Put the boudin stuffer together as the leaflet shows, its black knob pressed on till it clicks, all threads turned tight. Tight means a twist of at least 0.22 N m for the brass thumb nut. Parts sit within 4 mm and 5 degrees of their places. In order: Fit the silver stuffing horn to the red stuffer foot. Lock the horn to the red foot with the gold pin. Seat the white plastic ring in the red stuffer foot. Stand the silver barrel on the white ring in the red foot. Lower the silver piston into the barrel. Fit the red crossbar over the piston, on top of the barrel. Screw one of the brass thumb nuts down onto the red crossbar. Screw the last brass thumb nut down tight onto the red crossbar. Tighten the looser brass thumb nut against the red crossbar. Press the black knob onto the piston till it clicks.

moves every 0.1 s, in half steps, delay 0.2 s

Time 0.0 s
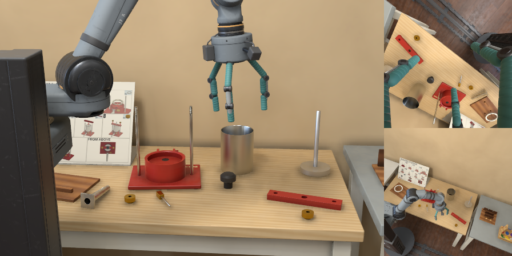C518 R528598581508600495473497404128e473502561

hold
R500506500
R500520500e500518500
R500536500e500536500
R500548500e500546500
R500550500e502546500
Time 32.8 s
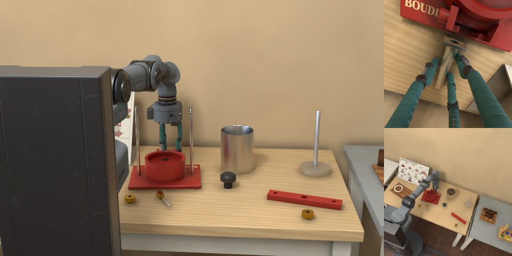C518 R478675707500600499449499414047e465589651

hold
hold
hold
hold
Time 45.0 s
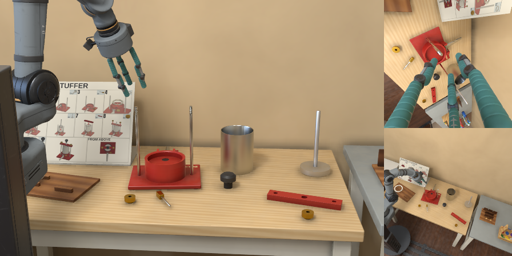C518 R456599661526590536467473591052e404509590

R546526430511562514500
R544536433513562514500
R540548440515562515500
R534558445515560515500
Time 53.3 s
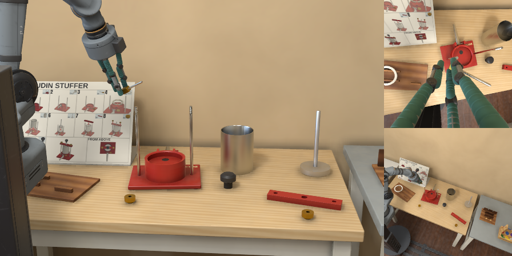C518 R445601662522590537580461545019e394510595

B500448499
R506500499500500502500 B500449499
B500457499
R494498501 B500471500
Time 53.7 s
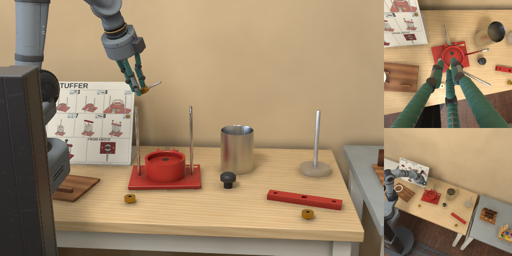C518 R465601660522590537580462546019e415510593

hold
hold
hold
hold
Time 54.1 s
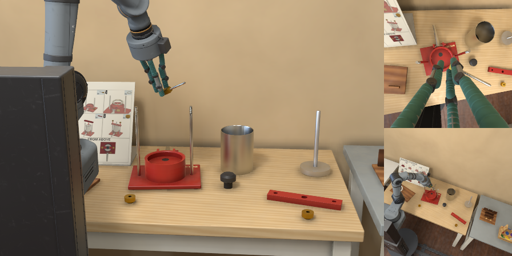C518 R475601659521590537581462546019e423510592

hold
hold
hold
hold
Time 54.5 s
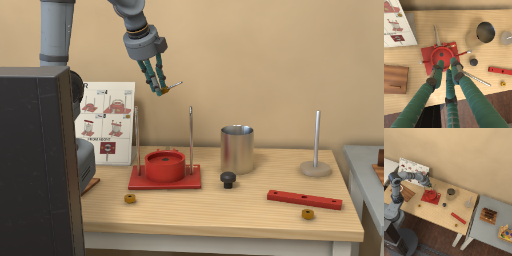C518 R475601659522590537581462546019e422510592

R488500510500496500500
R474500523500492500500
R453506543502488500500
R438514558502484500500
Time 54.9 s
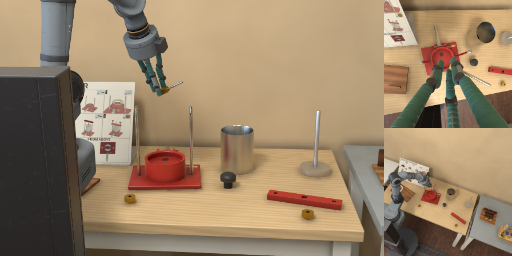C518 R473601660521590537580462547019e421510593

R431528564502480500500
R431542564502478500500
R439560556502478500500
R446576549500478500500
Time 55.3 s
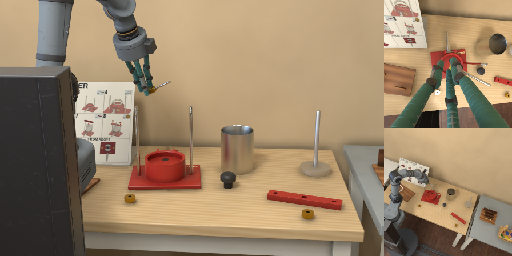C518 R460605673516590540573462557019e420511600

R456588537495478505500
R465594529488476512500
R473594519480474526500
R480592512472474536500
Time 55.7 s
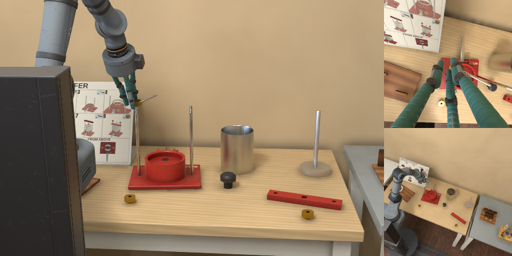C518 R448622682508592539563465569019e426517615

R483588509467474543500
R487584505468474545500
R490582500474476544500
R493580497479480539500
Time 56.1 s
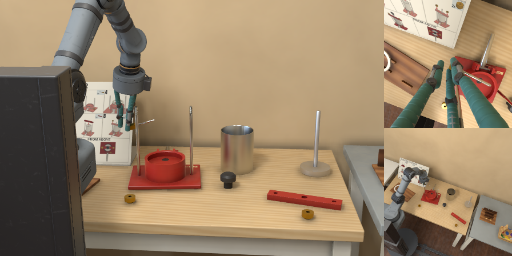C518 R443642685478596516553498585019e444535635

R495564497487484527500
R498544498495490515500
R500520498499496506500
hold
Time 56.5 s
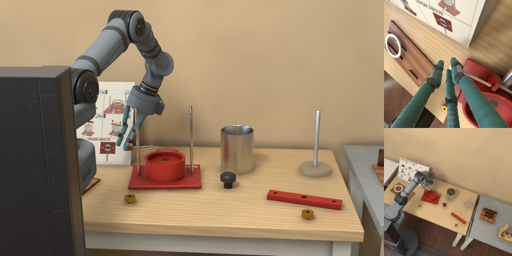C518 R442657685455589497538522590019e456556645

hold
hold
hold
R502500500500502500500
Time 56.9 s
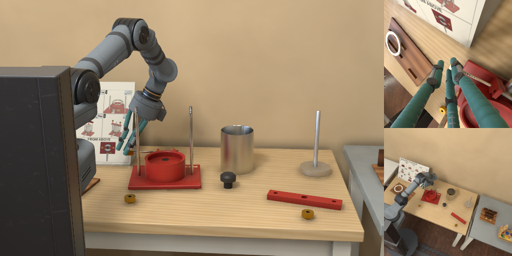C518 R442659684453588497537523590019e457557645

R504502501498504500500
R506502501498508500500
R509504502500510500500
R511504502500510500500
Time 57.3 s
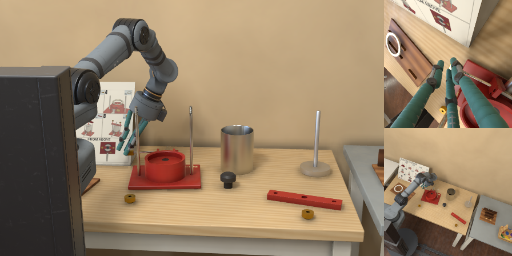C518 R443659685453588498541524588019e457557645

R510502500500508498500
R510502500
R510500500500502500500
R512500500
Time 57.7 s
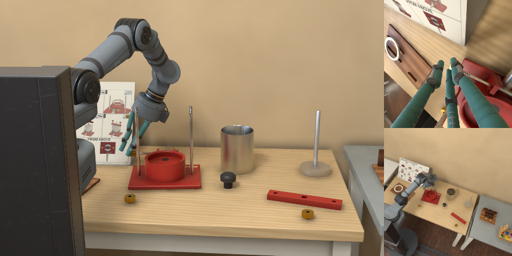C518 R445660685454589500545523586019e459557644

R516500501
R502500500500500500500
hold
hold
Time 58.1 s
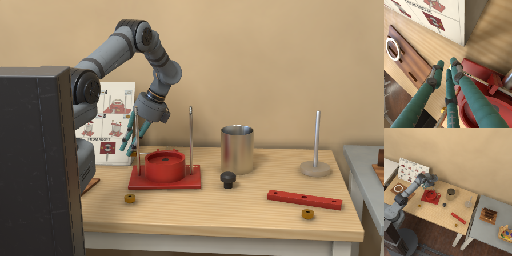C518 R445660685452588500545524586019e459558644

hold
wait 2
R502500500500500498500
R500500500
R496500501
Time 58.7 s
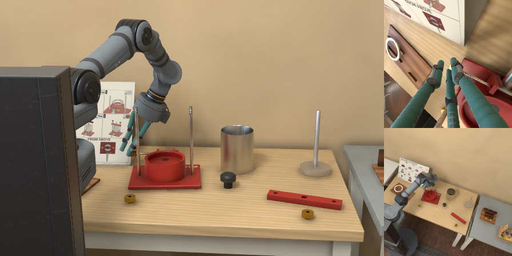C518 R445660685453588500545524586019e459558644

R494500501
R492500500
hold
hold
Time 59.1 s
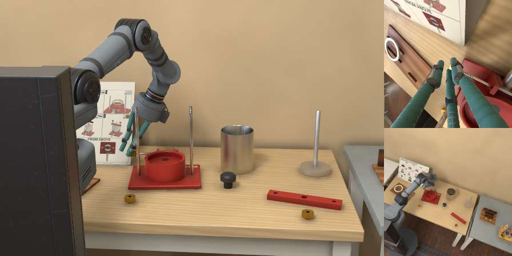C518 R444660685453588500545524586019e458557644

hold
hold
R500498500502502500500
R502498502
R506496501
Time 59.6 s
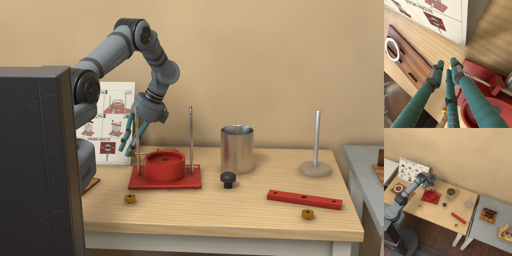C518 R444660685453588500545524586019e458557644

R508496500500500498500
R511498502
R511498502
R512500500
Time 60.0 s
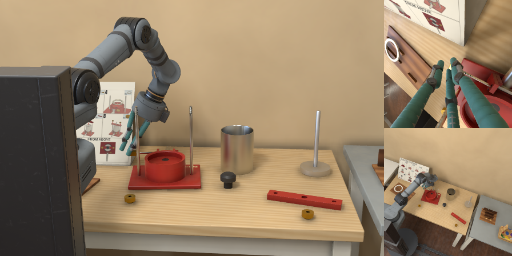C518 R445659685454589501546523586019e459556644

R512500498
R512500500
R512498500
R510500500
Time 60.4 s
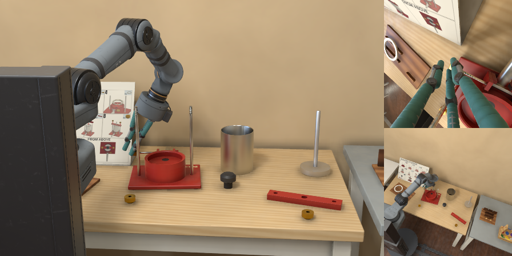C518 R448659685454589501546523586019e460557643

R510500500
R510500500
R512498500
R512498500
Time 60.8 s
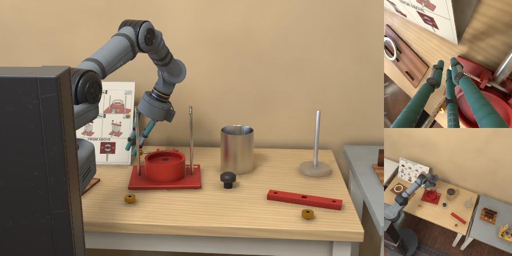C518 R450659685454589501546523586019e462558643

R512500500
R512500500
R512500500
R512500498
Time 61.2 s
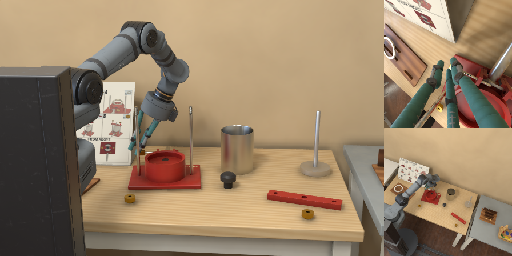C518 R453659685454589501546523586019e463559642

R510500500
R510498500
R510498500
R512500500
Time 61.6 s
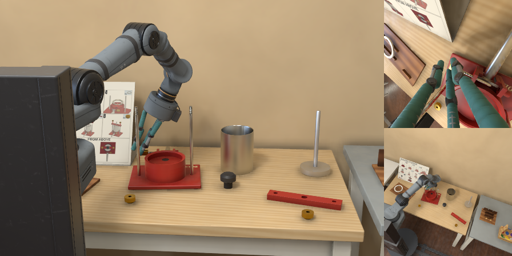C518 R455659685454589501546523586019e465560642

R512500500
R512500500
R512500500
R510500500
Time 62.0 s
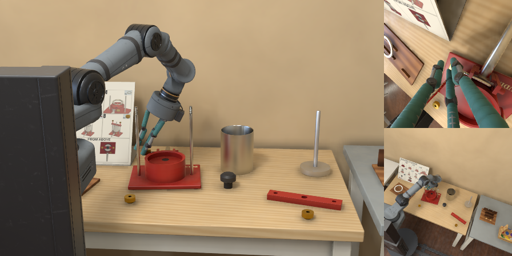C518 R457659685454589501546523586019e466561642

R510500500
R510500500
R512498500
R512498500
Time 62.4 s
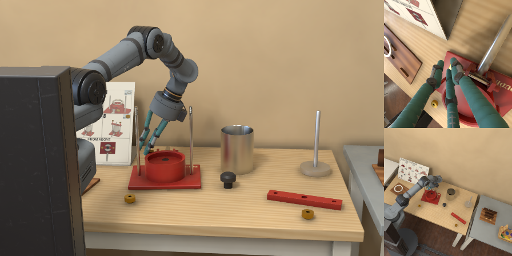C518 R460659685454589501546523586019e468563641

R510500498
R506500499
R504500499
hold
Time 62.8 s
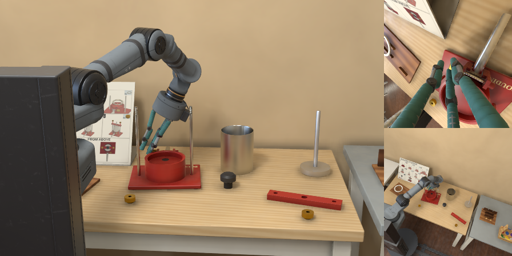C518 R462659685454589501546523586019e469564641

R504500501
hold
hold
R504500499502500500510
R504500499502500500509
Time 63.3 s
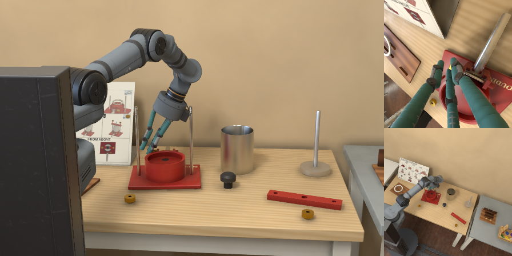C518 R462659685454589501546523586019e469564641

hold
hold
hold
hold
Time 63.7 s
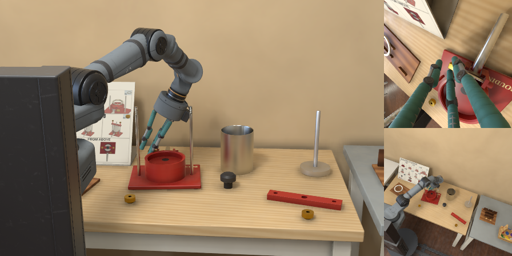C518 R462659685454589501546523586028e470564641

R500500500
hold
hold
R500494500
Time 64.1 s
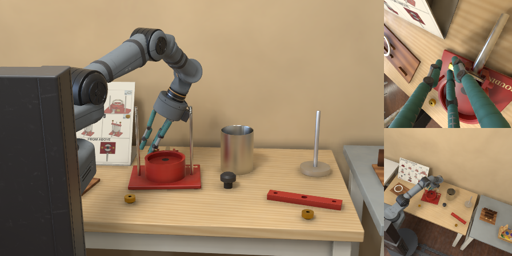C518 R462659685454589501546523586028e470564641

R500488500
R500476500500500498500
R496464501
R486450503504500491500
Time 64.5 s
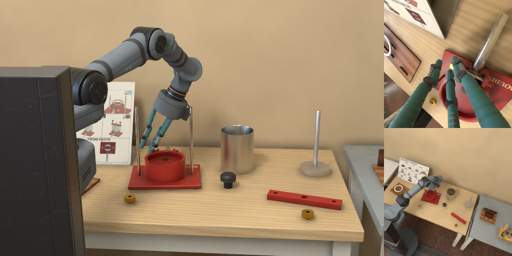C518 R462655685454589501546522586029e469562640

R474442505508500480500
R453438509516500466500
R432442509522500455500
R416456510523502449500
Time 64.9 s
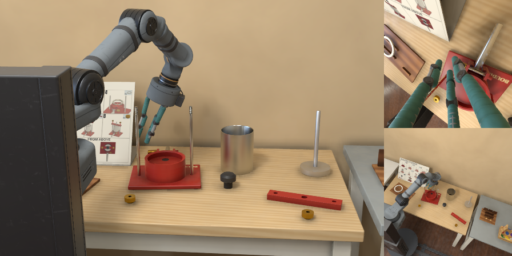C518 R457645686467594508548509587029e457543637

R407472511523502451500
R399484513520498464500
R395492514514496479500
R394498512506496491500
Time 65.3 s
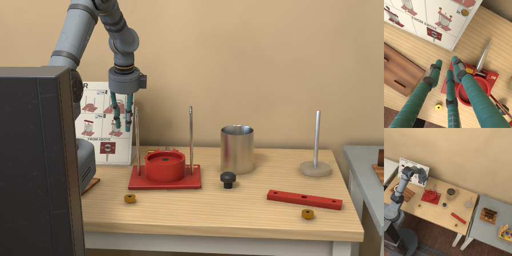C518 R437637688499597526547478585029e426525629

R392504512502496500500
R390506510501494504500
R392510508499494506500
R391510506499494506500
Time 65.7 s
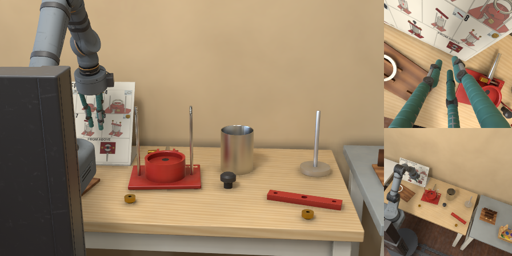C518 R414638691500595530544473586029e410524628

R391512502499494506500
R391514496499494506500
R394516489495494505500
R398518476489494504500
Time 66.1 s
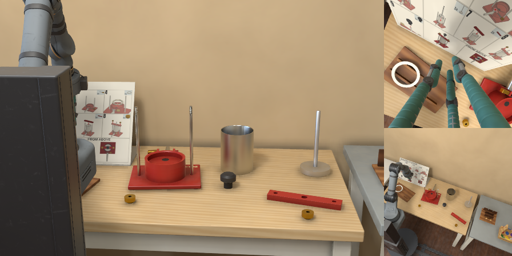C518 R388641690494596528541476588029e397527629

R404520463482494501500
R416524444477494498500
R433526427472494493500
R458526416474494491500
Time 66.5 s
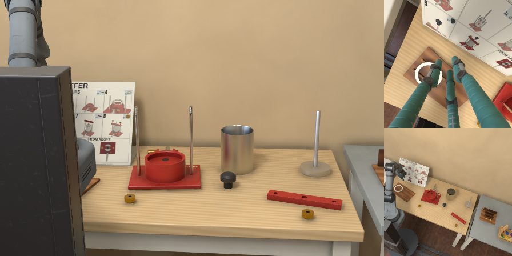C518 R369646680494599514537489592029e385530630

R478524415478496492500
R493518430487498494500
R501510453493498495500
R504506477496498499500
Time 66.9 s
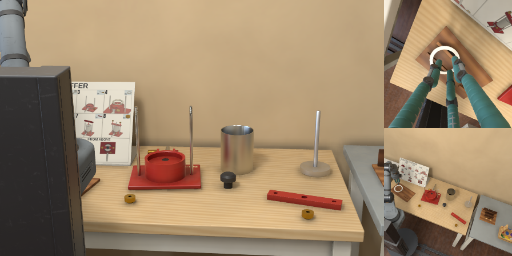C518 R365650664500600501534499594029e377531628

hold
hold
hold
R498508498500500500513
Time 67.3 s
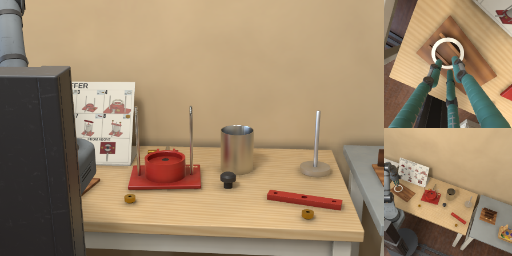C518 R365651663500600499533500594029e377531628

R498522498
R500540498
R500552500
R500556500
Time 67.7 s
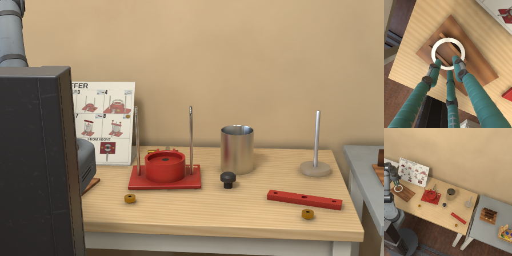C518 R365655662500600499533501594039e376534630

R500552500
R500544500
R500534500
R500522500
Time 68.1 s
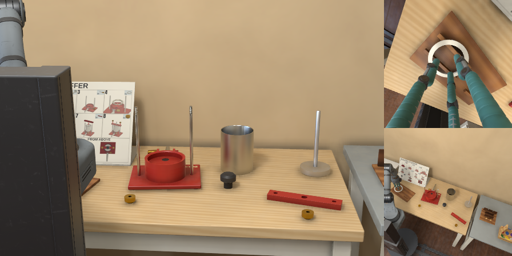C518 R365666662500600499533501594042e374541635

R500512500
hold
hold
R500500500
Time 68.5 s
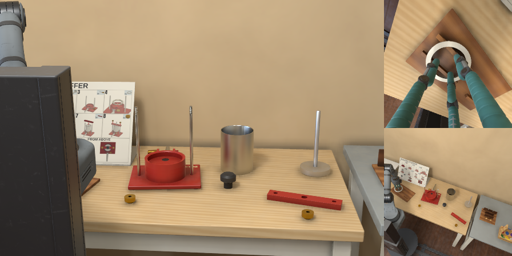C518 R365670662500600499533500594042e373544637

hold
R500500500500500500528
hold
hold
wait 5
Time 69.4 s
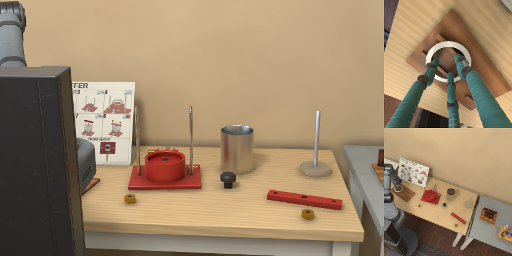C518 R365670662500600499533500594051e373544637

hold
hold
hold
hold
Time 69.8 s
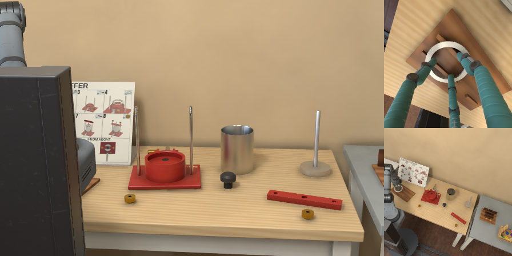C518 R365670662500600499533500594067e373544637

R500496500
R502488500
R508476499
R517462495
R537450491500498500500
R558444485
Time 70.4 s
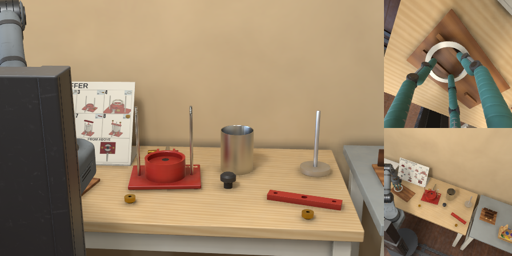C518 R366666662500600500533500594067e375539634

R578446479
R589452477
R593458474498498500500
R595462474
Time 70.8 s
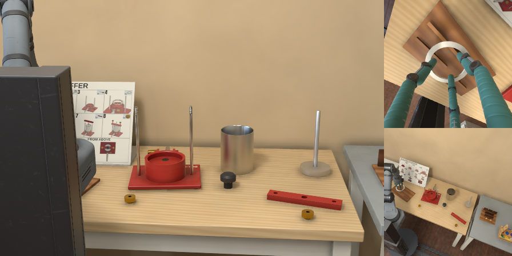C518 R379654659500600500532500595067e387528628

R597466474500498498500
R599468473500498498500
R599468473
R599470475498498498500
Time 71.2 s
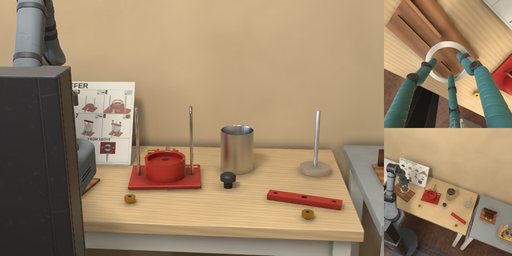C518 R400646653500600501531500595067e402521622

R599472475
R599472475
R601474477500498500500
R602476481
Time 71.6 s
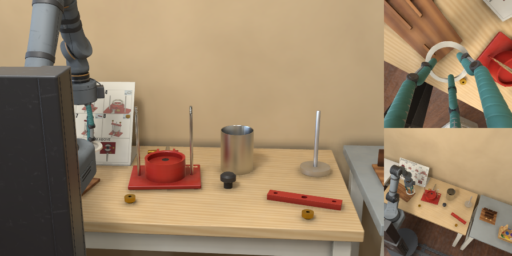C518 R421640648500600500529500596067e415517615

R603482485
R604486489498498498500
R605492497
R605500507500498498500
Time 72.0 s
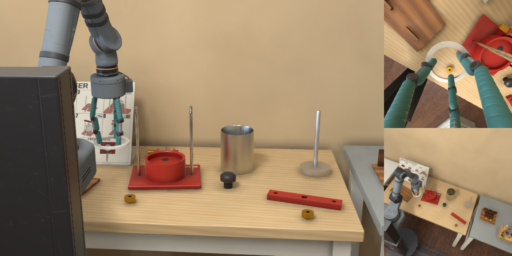C518 R443635644500600500528500596067e429515611

R599514518
R589526532500498500500
R574540549
R560552560502498498500
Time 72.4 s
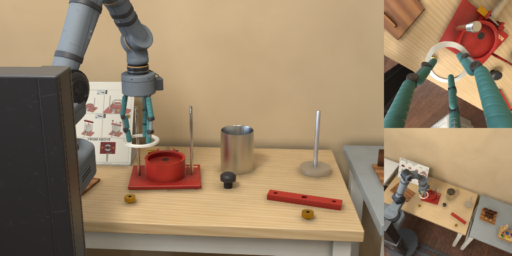C518 R465636647500600499527501596067e444520616

R541560568
R523558567
R510546553
R503530538
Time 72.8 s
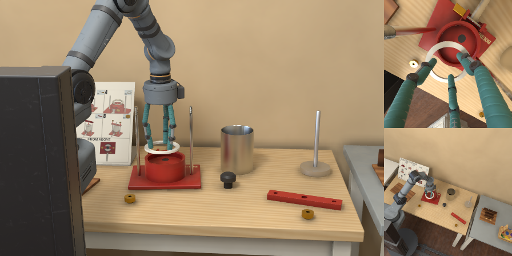C518 R477649661500600499526501597067e454533628

R500514520502498500500
R497504507502498500500
hold
hold
